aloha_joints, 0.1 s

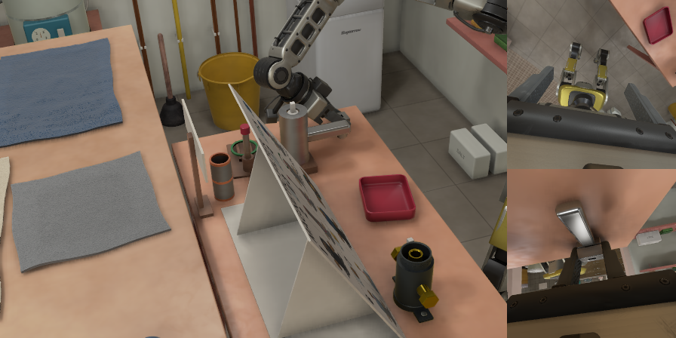R joints -44 108 8 85 128 -96 22, 240 -463 17, -62 34 -71, -48 -88 0, 32. L joints 148 17 -97 94 -34 98 -103, 278 17 364, 0 0 -100, 0 -100 0, 110. Torso joints 378. Base. Camera 1273 350 855, -55 -59 -59, -69 72 -8
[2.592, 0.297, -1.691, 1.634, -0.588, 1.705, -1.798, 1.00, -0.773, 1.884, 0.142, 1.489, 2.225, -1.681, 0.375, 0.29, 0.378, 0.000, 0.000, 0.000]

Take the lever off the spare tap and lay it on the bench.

[2.593, 0.298, -1.690, 1.636, -0.587, 1.704, -1.796, 1.00, -0.636, 1.838, 0.084, 1.539, 2.168, -1.695, 0.420, 0.19, 0.378, 0.000, 0.000, 0.000]
